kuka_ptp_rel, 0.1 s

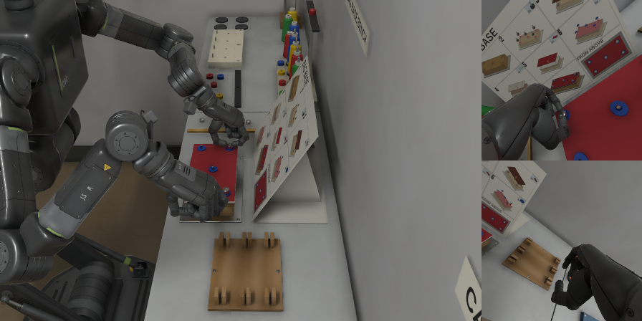R joints 16 47 11 125 49 -99 18, 407 -372 193, 0 0 -100, 100 0 0, 15, tips 18 26 107, 17 68 108, 6 43 74, -10 40 66, -21 39 60. L joints 57 29 -77 114 24 -90 77, 442 56 64, 0 0 -100, -100 -1 0, 3, tips 18 -33 106, 18 -59 107, 7 -43 71, -10 -40 63, -21 -40 56. Torso joints 313. Base. Camera 525 -1117 862, -4 81 -58, 100 3 -2

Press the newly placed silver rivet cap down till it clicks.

R: GRIP(14.8)
L: PTP_REL {A1 0.10, A2 0.06, A3 0.14, A4 0.08, A5 0.17, A6 -0.09, A7 -0.10}
L: GRIP(0.0)
L: SET_index({index_x 0.0, index_y 1.0, index_z -0.4})
